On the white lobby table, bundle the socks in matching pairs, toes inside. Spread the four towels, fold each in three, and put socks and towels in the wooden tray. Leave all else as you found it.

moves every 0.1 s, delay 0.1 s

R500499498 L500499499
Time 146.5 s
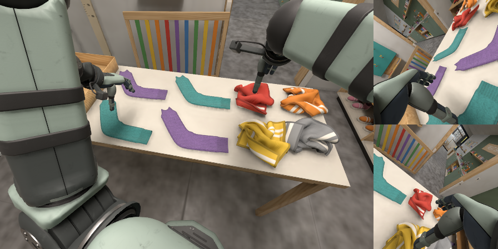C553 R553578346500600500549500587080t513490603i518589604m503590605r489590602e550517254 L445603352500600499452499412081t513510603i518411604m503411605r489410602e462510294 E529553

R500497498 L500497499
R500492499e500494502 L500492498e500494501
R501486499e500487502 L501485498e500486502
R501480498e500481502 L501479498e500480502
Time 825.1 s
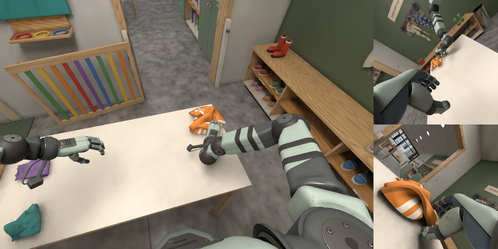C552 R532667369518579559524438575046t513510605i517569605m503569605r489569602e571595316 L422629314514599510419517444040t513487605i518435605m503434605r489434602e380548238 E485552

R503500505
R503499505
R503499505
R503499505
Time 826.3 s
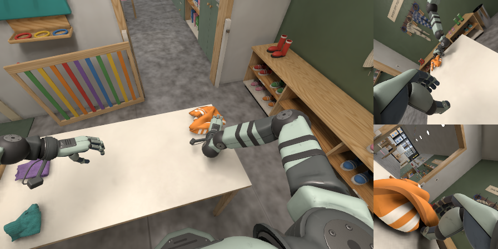C552 R535667376518579559524438575046t513510605i517569605m503569605r489569602e570592316 L422629314514599510419517444040t513487605i518435605m503434605r489434602e380548238 E485552

hold
R501500498t500504500i500497500m500497500r500496500
R500500497t500505500i500495500m500495500r500495500
R500501496t500505500r500495500
R500501497t500505500i500495500m500495500r500495500
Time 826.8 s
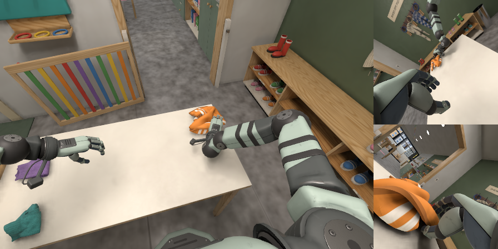C552 R535667376519579559524438575039t513513605i517566605m503565605r489565602e570592316 L422629314514599510419517444040t513487605i518435605m503434605r489434602e380548238 E485552

R500501497t500504500i500495500m500495500r500495500
R499500497t500504500i500494500m500495500r500495500
R499500496t500504500i500495500m500495500r500495500
R500501496t500505500i500494500m500495500r500495500
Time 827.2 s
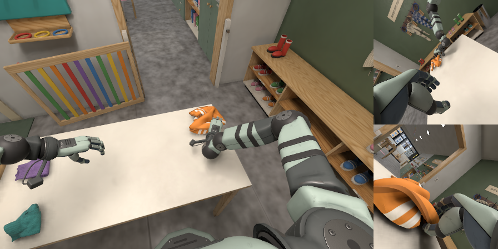C552 R534667375518579559524438575028t513519605i517559605m503559605r489559602e570593316 L422629314514599510419517444040t513487605i518435605m503434605r489434602e380548238 E485552

R501501496t500505500i500494500m500495500r500495500
R500501497t500505500i500494500m500495500r500495500
R500501497t500505500i500494500m500495500r500495500
R500501497t500505500i500494500m500495500r500495500
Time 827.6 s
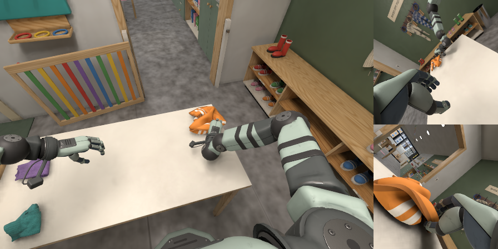C552 R534668374519579559524438575015t513524605i517552606m503553605r489553602e570593316 L422629314514599510419517444040t513487605i518435605m503434605r489434602e380548238 E485552

R500500496t500505500i500494500m500495500r500495500
R500500496t500506500i500494500m500495500r500495500
Rt500506500i500494500m500495500r500495500
Rt500506500i500493499m500495500r500495500
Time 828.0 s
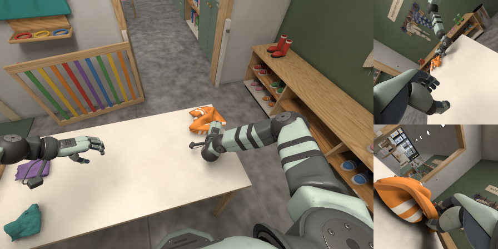C552 R534668373518579559524438575005t513529605i517546606m503548605r489548602e570593316 L422629314514599510419517444040t513487605i518435605m503434605r489434602e380548238 E485552

Rt500507499i500493498m500494500r500495500
Rt500509499i500493498m500494499r500494500
Rt500504499i500496499m500493499r500494500
Rt500511497i499493498m501496498
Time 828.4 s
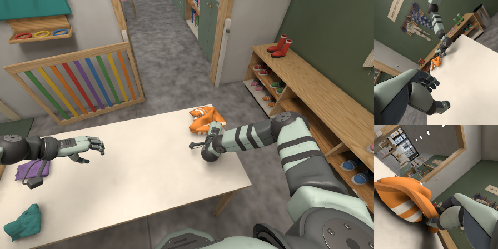C552 R534668373518579559524438575002t513530606i518544606m503544606r489542603e570594316 L422629314514599510419517444040t513487605i518435605m503434605r489434602e380548238 E485552

Rt502523491i498486494m501492496
Rt503534484i497481491m501490494
Rt504536482i497479490m501489494
hold
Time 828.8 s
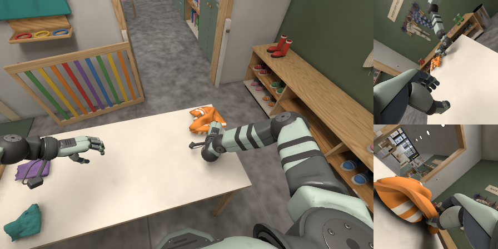C552 R534668373518579559524438575000t513531606i519543606m501543606r489539602e570594316 L422629314514599510419517444040t513487605i518435605m503434605r489434602e380548238 E485552

Rt504534483
hold
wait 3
R499490498499499500500
R497481496498497500500
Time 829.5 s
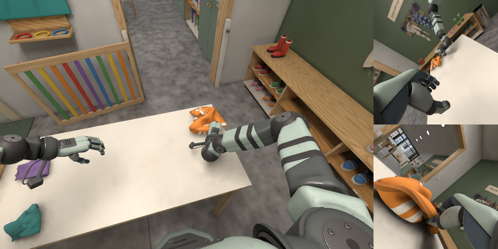C552 R534668372518579559524438575000t513532606i518543606m501542606r489538602e570594316 L422629314514599510419517444040t513487605i518435605m503434605r489434602e380548238 E485552

R496476495498496501500
R496477496498496501500
R496478496498496501500
R496477496498495500500
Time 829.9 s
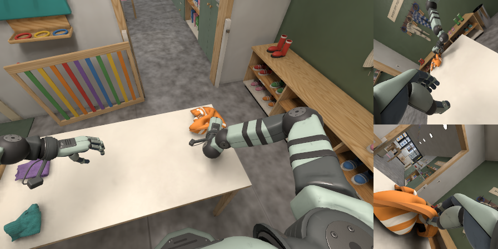C552 R532659371515581557520441578000t513532606i518543606m501542606r489538602e575589316 L421629314514599510419517444040t513487605i518435605m503434605r489434602e380548238 E485552

R492473493497490500500
R488468489497485500500
R487466487497483500500
R486466488496483499500
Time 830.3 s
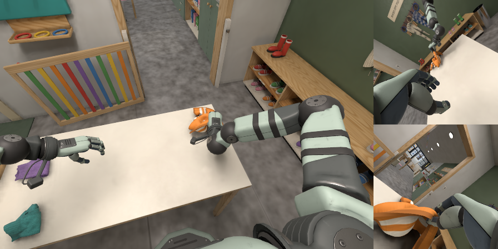C552 R527647368505583555507444583000t513532606i518543606m501542606r489538602e580578315 L421629314514599510419517444040t513487605i518435605m503434605r489434602e380548238 E485552

R486467488496482499500
R487467488496483499500e492441489
R488465489496483499500e501451483
R488466488496483500500
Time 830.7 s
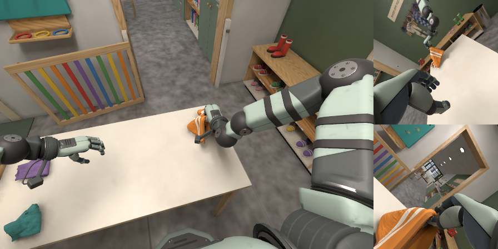C552 R521633363493586550485450585000t513532606i518543606m501542606r489538602e577553312 L422630314514599510419517444040t513487605i518435605m503434605r489434602e380548238 E485552

R488466489497482500500
R488467489497483500500
R488471489497483499500
R488475488498483499500
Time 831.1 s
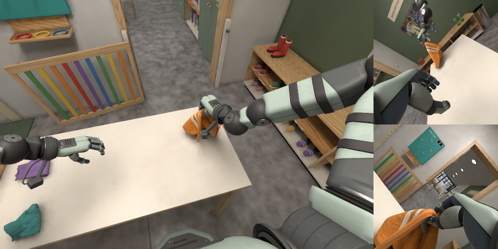C552 R514618358480589541461455580000t513532606i518543606m501542606r489538602e584538301 L421629314514599510419517444040t513487605i518435605m503434605r489434602e380548239 E485552

R488477488499483499500
R489478488499484499500
R489478488499484498500
R489478488499484498500
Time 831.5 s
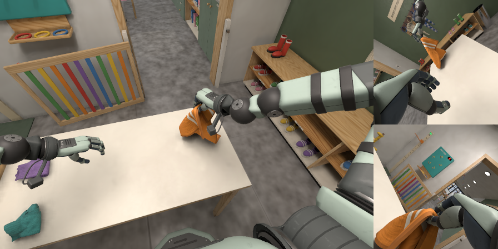C552 R509610353474590534444457570000t514532606i518543606m501542606r489538602e588535296 L421629314514599510419517444040t513487605i518435605m503434605r489434602e380548238 E485552

R489477487499484499500
R489477488499484499500
R489477488499484499500
R489478488499484499500
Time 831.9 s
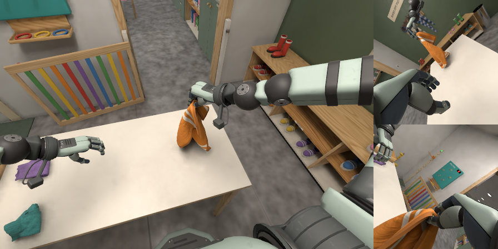C552 R504601348468591526428459556000t514532606i518543606m501542606r489538602e590532291 L421629314514599510419517444040t513487605i518435605m503434605r489434602e380548239 E485552

R488478488499484499500
R488477488499483499500
R489478488498484499500
R489478488499484499500
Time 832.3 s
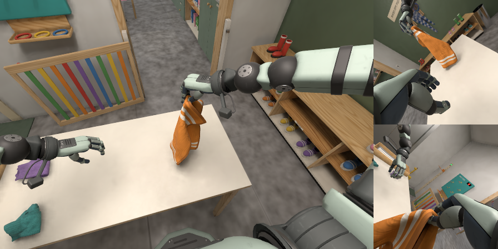C552 R499591343465592516416461538000t514532606i518543606m502541605r489538602e590529289 L421629314514599510419517444040t513487605i518435605m503434605r489434602e380548239 E485552

R490481489500483499500
R492484490500483499500
R493486491500483499500
R493486491500484499500
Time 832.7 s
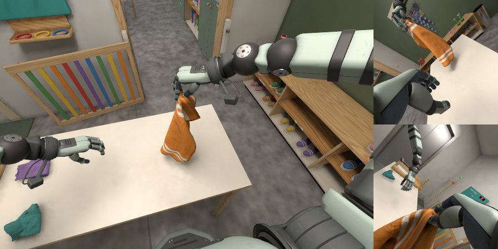C552 R494584339463593507409463516000t514533606i518544606m502541605r489538602e587527290 L421630314514599510419517444040t513487605i518435605m503434605r489434602e380548239 E485552

R493486491500483499500
R493486491500483500500
R493487491500483500500
R492486490500483500500
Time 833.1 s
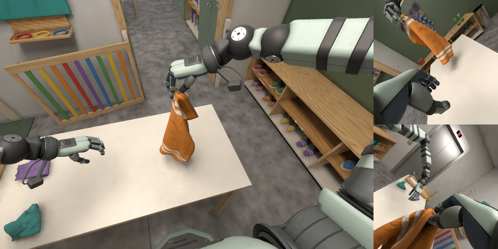C552 R491578335464593498407464493000t515533606i518544606m502541605r489538602e583527292 L421629314514599510419517444040t513487605i518435605m503434605r489434602e380548239 E485552

R492486490500483499500
R493486491500484499500
R493486491500484499500
R493486491500483500500
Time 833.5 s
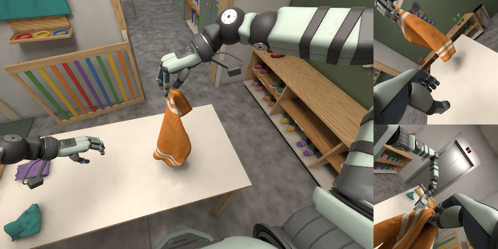C552 R488572331467594489411465471000t515533606i518544606m502540605r489538602e578528297 L422630314514599510419517444040t513487605i518435605m503434605r489434602e380548238 E485552

R492486491500483500500
R493487491500484500500
R496492494500490500500
hold
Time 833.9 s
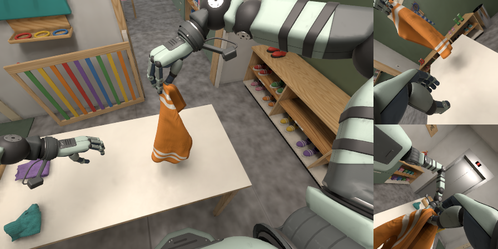C552 R484567328470594482420465451000t515533605i518544606m502540605r489538602e571530302 L422630314514599510419517444040t513487605i518435605m503434605r489434602e380548238 E485552

hold
hold
hold
hold
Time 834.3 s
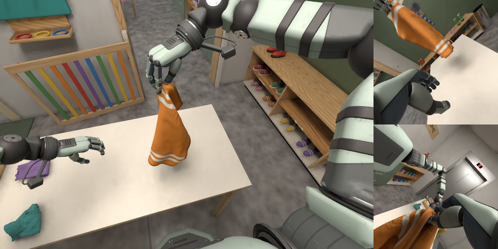C552 R484567328471594482421465450000t515533605i518544606m502540605r489538602e570531303 L422629314514599510419517444040t513487605i518435605m503434605r489434602e380548238 E485552

hold
hold
hold
hold
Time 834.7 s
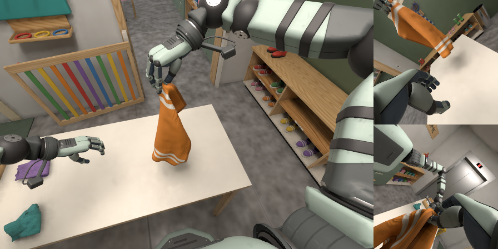C552 R484567328471594482421465450000t515533605i518544606m502540605r489538602e570531303 L422630314514599510419517444040t513487605i518435605m503434605r489434602e380548238 E485552

hold
hold
hold
hold
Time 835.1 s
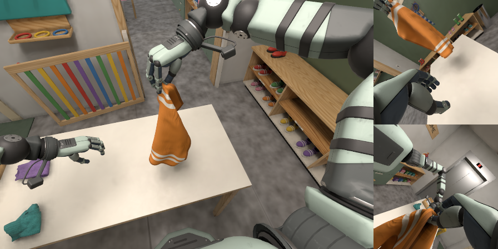C552 R484567328471594482421465450000t515533605i518544606m502540604r489538602e570531303 L422629314514599510419517444040t513487605i518435605m503434605r489434602e380548238 E485552

hold
hold
hold
hold
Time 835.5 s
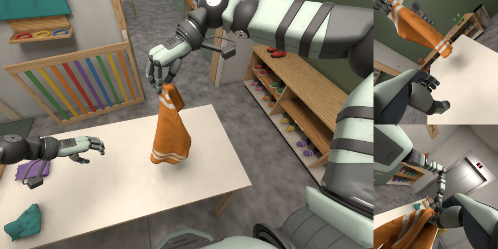C552 R484567328471594482421465450000t515533605i518544606m502540605r489538602e570531303 L422629314514599510419517444040t513487605i518435605m503434605r489434602e380548238 E485552

hold
hold
hold
hold
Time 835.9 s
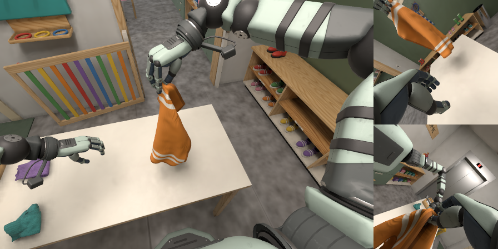C552 R484567328471594482421465450000t515533605i519544606m502540605r489538602e570531303 L422629314514599510419517444040t513487605i518435605m503434605r489434602e380548238 E485552

hold
hold
hold
hold
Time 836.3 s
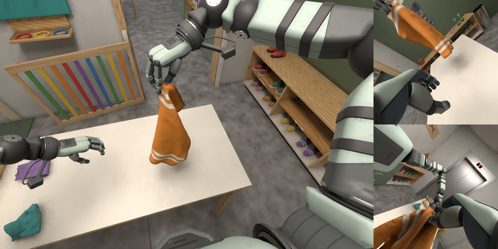C552 R484567328471594482421465450000t515533605i519544606m502540605r489538602e570531303 L422630314514599510419517444040t513487605i518435605m503434605r489434602e380548238 E485552

hold
hold
hold
hold
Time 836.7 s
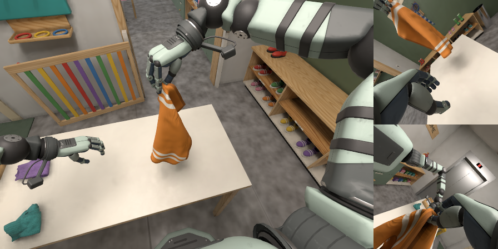C552 R484567328471594482421465450000t515533605i519544606m502540605r489538602e570531303 L422629314514599510419517444040t513487605i518435605m503434605r489434602e380548238 E485552

hold
hold
hold
hold
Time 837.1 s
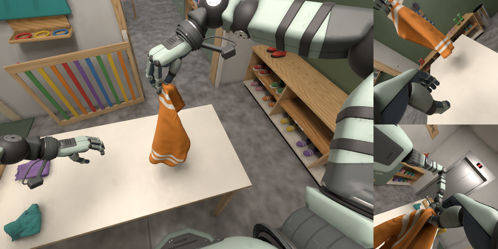C552 R484567328471594482421465450000t515533605i519544606m502540604r489538602e570531303 L422630314514599510419517444040t513487605i518435605m503434605r489434602e380548238 E485552

hold
hold
hold
hold
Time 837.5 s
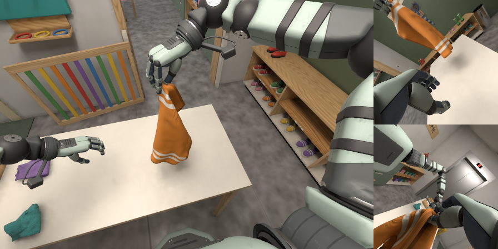C552 R484567328471594482421465450000t515533605i519544606m502539604r489538602e570531303 L422630314514599510419517444040t513487605i518435605m503434605r489434602e380548238 E485552

hold
hold
hold
hold
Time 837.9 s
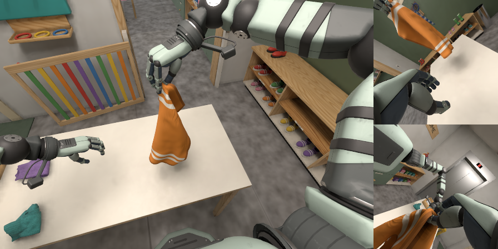C552 R484567328471594482421465450000t515533605i519544606m502539604r489538602e570531303 L422630314514599510419517444040t513487605i518435605m503434605r489434602e380548238 E485552

hold
hold
hold
hold
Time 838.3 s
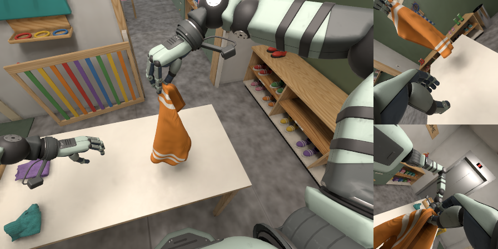C552 R484567328471594482421465450000t515533605i519544606m502540604r489538602e570531303 L422629314514599510419517444040t513487605i518435605m503434605r489434602e380548238 E485552

hold
hold
hold
hold
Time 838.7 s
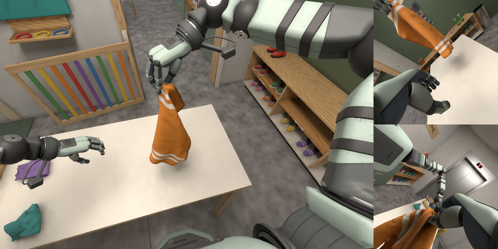C552 R484567328471594482421465450000t515533605i519544606m502539604r489538602e570531303 L422629314514599510419517444040t513487605i518435605m503434605r489434602e380548238 E485552

hold
hold
hold
hold
hold
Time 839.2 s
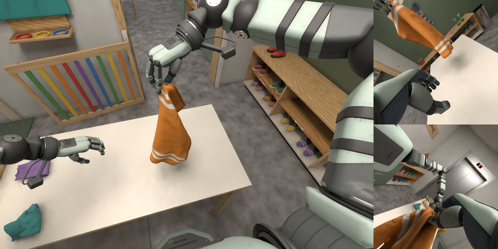C552 R484567328471594482421465450000t515533605i519544606m502539604r489538602e570531303 L422629314514599510419517444040t513487605i518435605m503434605r489434602e380548238 E485552

hold
hold
hold
hold
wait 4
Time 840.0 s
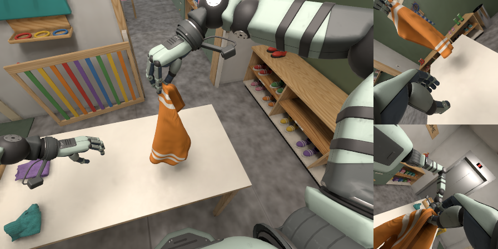C552 R484567328471594482421465450000t515533605i519544606m502539604r489538602e570531303 L422629314514599510419517444040t513487605i518435605m503434605r489434602e380548238 E485552

hold
hold
hold
hold
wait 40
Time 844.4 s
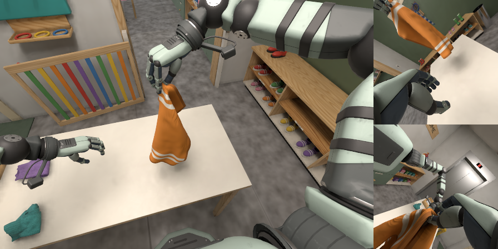C552 R484567328471594482421465450000t515533605i519544606m502539604r489538602e570531303 L422630314514599510419517444040t513487605i518435605m503434605r489434602e380548238 E485552

hold
hold
hold
hold
